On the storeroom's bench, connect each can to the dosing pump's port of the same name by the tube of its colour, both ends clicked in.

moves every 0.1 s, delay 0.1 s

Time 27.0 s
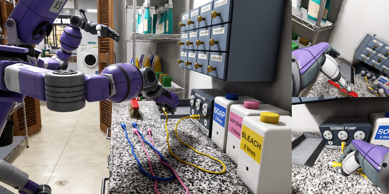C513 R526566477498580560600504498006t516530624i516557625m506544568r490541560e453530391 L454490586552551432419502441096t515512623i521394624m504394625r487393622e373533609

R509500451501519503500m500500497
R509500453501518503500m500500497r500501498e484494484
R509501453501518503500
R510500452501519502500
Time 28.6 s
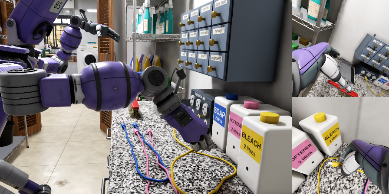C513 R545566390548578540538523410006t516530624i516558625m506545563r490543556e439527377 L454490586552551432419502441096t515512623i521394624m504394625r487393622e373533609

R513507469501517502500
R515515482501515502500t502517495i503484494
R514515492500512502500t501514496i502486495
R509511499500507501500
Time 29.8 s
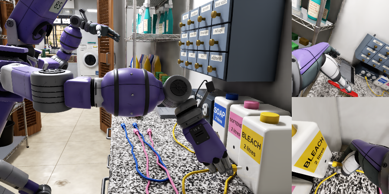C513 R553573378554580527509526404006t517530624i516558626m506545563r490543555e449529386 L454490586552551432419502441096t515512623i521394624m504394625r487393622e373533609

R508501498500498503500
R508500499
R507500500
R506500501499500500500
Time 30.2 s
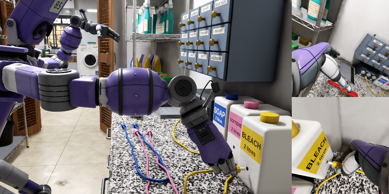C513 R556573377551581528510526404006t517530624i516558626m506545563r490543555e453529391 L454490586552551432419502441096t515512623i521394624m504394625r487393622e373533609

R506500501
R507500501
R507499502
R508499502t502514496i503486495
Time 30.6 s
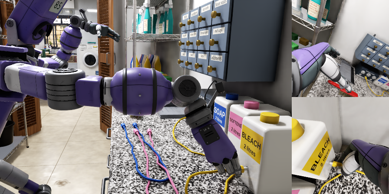C513 R558574378551582527510526404006t516530624i516558626m506545563r490543555e455529393 L454490586552551432419502441096t515512623i521394624m504394625r487393622e373533609

R509500503t503517495i503483494
R511501504t505519494i504481492
R512501505t507522492i504478490
R512500504t508524491i503475488
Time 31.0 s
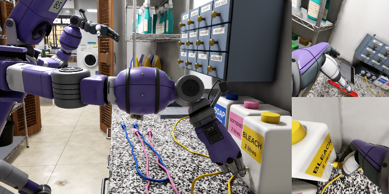C513 R561573377551582527510526404005t513531624i519558626m506545563r490543555e459529399 L454490585552551432419502441096t515512623i521394624m504394625r487393622e373533609

R511500503t507527490i503473487
R511500502t508527489i505474487
R509500502
R505501503t509527489e512498527
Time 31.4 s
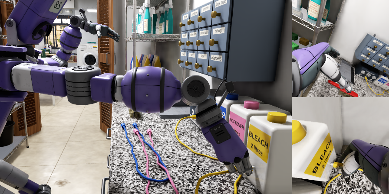C513 R565573378551582527510526404005t513531624i517557625m506545563r490543555e465528411 L454490586552551432419502441096t515512623i521394624m504394625r487393622e373533609

hold
hold
hold
hold
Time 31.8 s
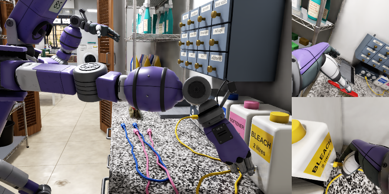C513 R565573379551582527510526404005t514531624i517557625m506545563r490543555e466528413 L454490586552551432419502441096t515512623i521394624m504394625r487393622e372532609

Re502499506
hold
R501500502e498503491 B500499500
R501500503t509527489e494506483 B500498500
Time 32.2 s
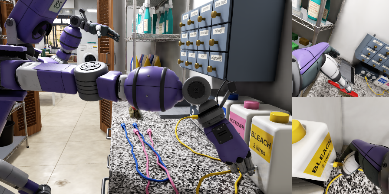C513 R565573379551582527510526404005t514532624i517558625m506545563r490543555e466528413 L454490586552551432419502441096t515512623i521394624m504394625r487393622e372532609

R500501503 B500497500
R500501504 B501497500
R500500504 B501497500
R500500505t510527489 B500496500
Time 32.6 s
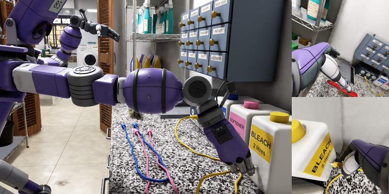C513 R565573378551582527510525404005t514531624i517557625m506545563r490543555e464530407 L454490584552551432419502441096t515512623i521394624m504394625r487393622e373532608

R499500506 B500496500
R499501506 B501495500
R499501506 B501495500
R499501506 B501494500
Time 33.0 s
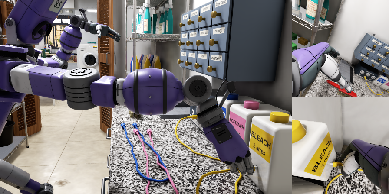C513 R565573379551582527510525404005t515531624i517557625m506545563r490543555e463530401 L455490583552551432419502441096t515512623i521394624m504394625r487393622e374532607

R499500506 B501494500
R499501506 B501494500
R499501507 B501494500
R499501507 B501494500
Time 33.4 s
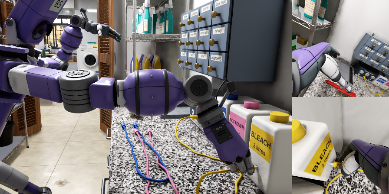C513 R565573379551582527510525404005t515531624i517557625m506545563r490543555e463531396 L456490581552551432419502441096t515512623i521394624m504394625r487393622e375532604

R499501506t510527489i504474488 B501494500
R499501507 B501494500
R499500507 B501494501
R499500506 B500494501
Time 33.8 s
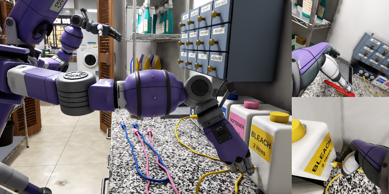C513 R565573379551582527510525404005t516531624i516558625m506545563r490543555e462531390 L458490578552551432419502441096t515512623i521394624m504394625r487393622e376532601

R500501505 B500495500
R500501505 B501495499
R499500505 B501495500
R499501503 B501496500
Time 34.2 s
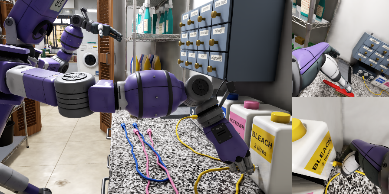C513 R565573379551581527510526404005t518531624i516557625m506545563r490543555e463532388 L458490576552551432419502441096t515512623i521394624m504394625r487393622e377532600

R500501503 B500496500
R500501503 B500497500
R500501502 B500497500
R500501501
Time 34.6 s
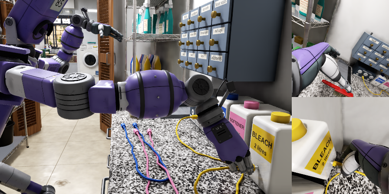C513 R565573380551582527510526404005t518531624i516557625m506545563r490543555e463532385 L459490575552551432420502441096t515512623i521394624m504394625r487393622e378532598

B501499500
R501500500
hold
hold
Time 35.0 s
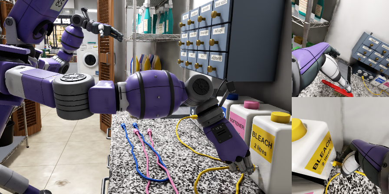C513 R565573380551582527510525404005t518531624i516557625m506545563r490543555e463532385 L460490574552551432420502441096t515512623i521394624m504394625r487393622e378532598

Rt505527489i505475488
hold
hold
hold
R502501499
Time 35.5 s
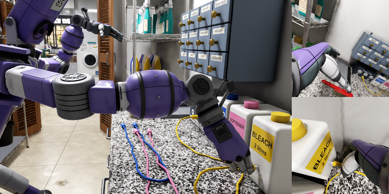C513 R565573380551582527510526404005t518531624i516557625m506545563r490543555e463532385 L460490574552551432420502441096t515512623i521394624m504394625r487393622e378532598

R504501499
R506500500
R507500501
R508500502
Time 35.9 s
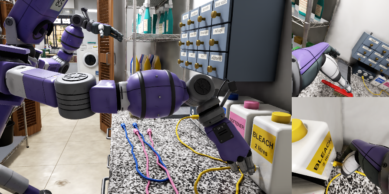C513 R566573379551582527510526404005t517531624i516557625m506545563r490543555e464532386 L459490574552551432419502441096t515512623i521394624m504394625r487393622e378532598

hold
hold
hold
hold
R501501503500502499500t503516495i503483494
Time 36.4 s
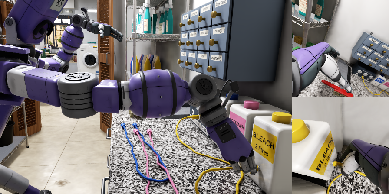C513 R567573379551582527510525404005t517531624i516558625m506545563r490543555e465532387 L460490574552551432419502441096t515512623i521394624m504394625r487393622e378532598

R498502503500506498500t501503499i501497499
R490502503500511496500t500499500i500501500
R483501502500515494500t500498500
R486500501500511496500t499497500i499500499
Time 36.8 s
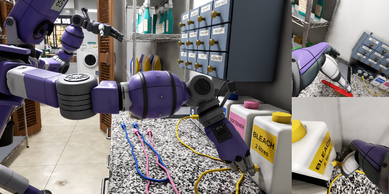C513 R566574380556580522502525403007t518531624i516561626m506545563r490543555e463532385 L460490574552551432420502441096t515512623i521394624m504394625r487393622e378532598

Rt499497500i499501499
R500501500t499495500i499507500m500500502r500499503
Rt499498500m500498506r500499505
Rt499499500m500499504r500499505
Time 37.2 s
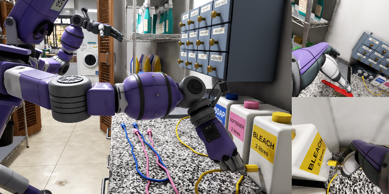C513 R562573380560578516494525403012t517527624i515563625m506545563r490543556e461533382 L460490574552551432420502441096t515512623i521394624m504394625r487393622e378532598

Rt499501501m500498505r500499505
R499500500500499500500t499504501i501494500m500500507r500498506
R498501499
R499501498501499499500t499506500i500493500
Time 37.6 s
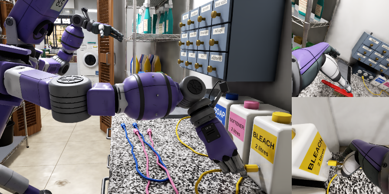C513 R562574380560578517494525403010t516528625i515564626m506543572r490540564e461533382 L460490574552551432420502441096t515512623i521394624m504394625r487393622e378532598

Rt499506500i500494500
R501500500t500505500i501494500
R502500500t500505500i501493500
Rt500506499i501493499
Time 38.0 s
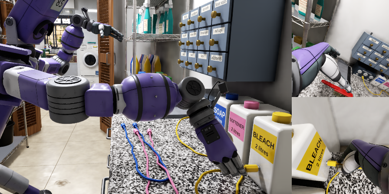C513 R562574379561577518495526404001t515534625i516557626m506543574r490540566e460533381 L460490574552551432420502441096t515512623i521394624m504394625r487393622e378532598

Rt500504499i500498499
Rt501508498i501490497m500500499
Rt502513496i503484495m500500497r500500497
Rt502517494i504480493
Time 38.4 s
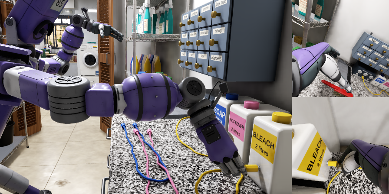C513 R563574379561577518495526404000t515536625i516556626m506543574r490540566e460533381 L460490574552551432420502441096t515512623i521394624m504394625r487393622e378532598

R502500501t502518493i504480492m500500497r500500497
R505499501500501501500t502521492i503479491m500500497r500500497
R508498502t502523491i503477489m500500497
R509498503500501500500t503523491i505476489m500500497r500501497
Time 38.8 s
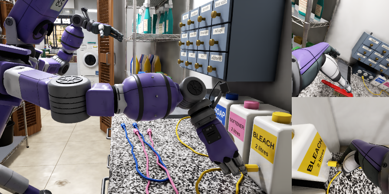C513 R563574379560578517494526404000t514537624i516553626m506544570r490540562e461533382 L460490574552551432419502441096t515512623i521394624m504394625r487393622e378532598

R510499503m500500497r500501497
R512499505m500500497
R513499507m500500497r500501497
R513499507
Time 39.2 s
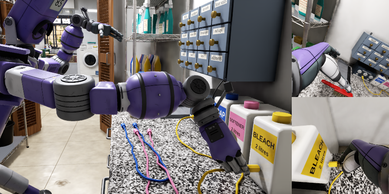C513 R564573378559579516492525404000t511540624i516555626m506544566r490541558e463532385 L459490574552551432419502441096t515512623i521394624m504394625r487393622e378532598

R513499508m500501498r500501498
hold
hold
R509501508
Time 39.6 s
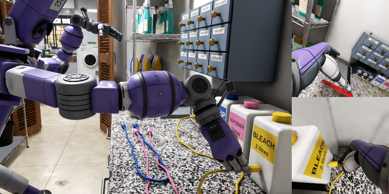C513 R564573378559579515491525404000t510541623i516556627m506545564r490542556e464532387 L459490574552551432419503441096t515512623i521394624m504394625r487393622e378532598

R506501509
R505501508500498498500
R505501507
R508500508
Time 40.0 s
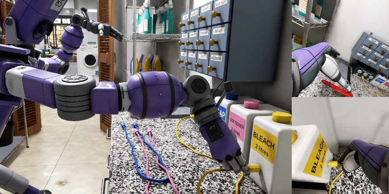C513 R564573379560579515492525404000t511541623i516556627m506545564r490542556e463533385 L459490574552551432420502441096t515512623i521394624m504394625r487393622e378532598

R512499508
R513499509
R513499510
hold
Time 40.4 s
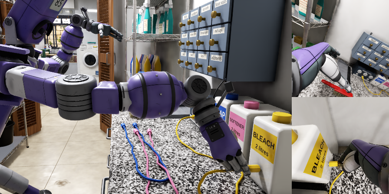C513 R564573379560579515491525404000t511541623i516556627m506545564r490542556e464533387 L459490574552551432419503441096t515512623i521394624m504394625r487393622e378532598

R510498508
hold
hold
R506499506
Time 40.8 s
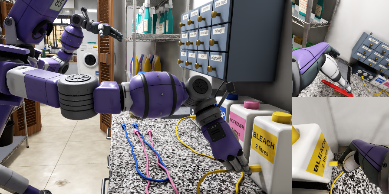C513 R565574379559579515491525404000t511541623i516557627m506545564r490542556e465533388 L459490574552551432420502441096t515512623i521394624m504394625r487393622e378532598

R502499504501497498500
R500500501501495498500
R499499498501494498500
R499499498
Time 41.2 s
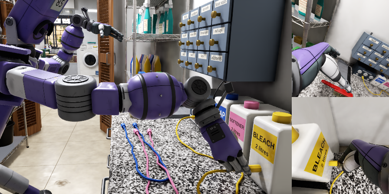C513 R565574379560578517494525403000t511541623i516556627m506545564r490542556e463533385 L460490574552551432420502441096t515512623i521394624m504394625r487393622e378532598

R500499499500498499500
hold
hold
Rt505516494i504477491r500500501
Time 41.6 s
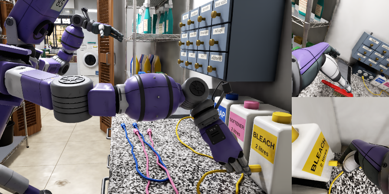C513 R565574379560577519498526403000t512540623i516556627m506545563r490542556e462533383 L460490574552551432420502441096t515512623i521394624m504394625r487393622e378532598

R501499500t504500499i501494497m500500503r500499504
Rt503483501i499515500m500501507r500499507
R500497500t503478500i499524499m500499510r500499507
R496495498500498499500t502477500i499524498r500499506
R490493497500496499500t501489500i500511499
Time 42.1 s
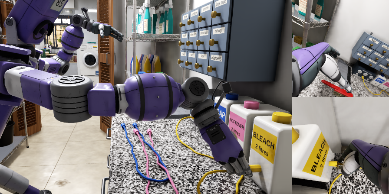C513 R565573379560577520499526403021t515522624i515572626m507544572r490541563e461533382 L460490574552551432420502441096t515512623i521394624m504394625r487393622e378532598

R481488497499492499500t500497500i500502500
R474485499499488499500i500498501
R472487510499485498500
R473491522499482498500i500499500
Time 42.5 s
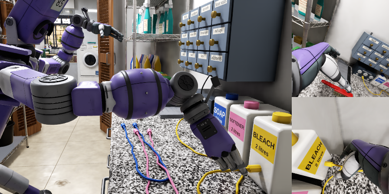C513 R557568378559576525510524403030t515516624i515578625m506544574r490540566e453531373 L460490574552551432419502441096t515512623i521394624m504394625r487393622e378532598

R475496532499481498500
R477499536499481498500
R478499537499481498500
R479499536499481497500
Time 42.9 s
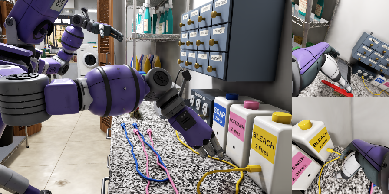C513 R546566391554575539536521409030t515516624i515577625m506544574r490540566e442529364 L460490574552551432419502441096t515512623i521394624m504394625r487393622e378532598

R479500537499481497500
R479500538499481498500
R480499536499482498500
R479499537500482498500
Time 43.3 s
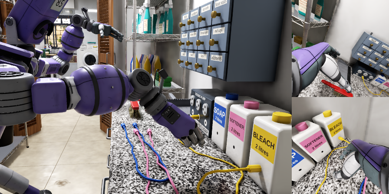C513 R536565408544574551561517422030t515516624i515577625m506544574r490540566e437528361 L460490574552551432419502441096t515512623i521394624m504394625r487393622e378532598

R479499537500481498500
R479499537499481497500
R479500537499481497500
R479500537499482498500
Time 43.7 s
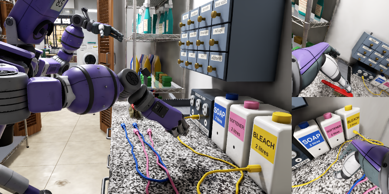C513 R527565424531573560580513442030t515516624i515577625m506544574r490540566e435527360 L460490574552551432419502441096t515512623i521394624m504394625r487393622e378532598

R479499537499481498500
R479499538499481497500
R479500538499482497500
R479501539499482498500e511501505
